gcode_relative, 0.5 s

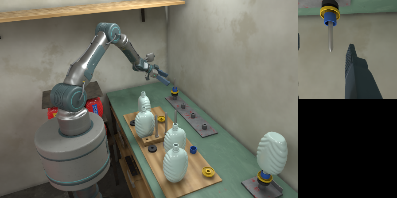R 718 382 201, 85 1 -52, 17 94 28, 88. Base. Camera 66 -1010 867, 30 82 -49, 93 -37 -5

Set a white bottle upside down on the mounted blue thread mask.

G91 G1 X-65.5 Y-68.2 Z-12.6 A-7.0 B-9.0 C-34.6 S88.0
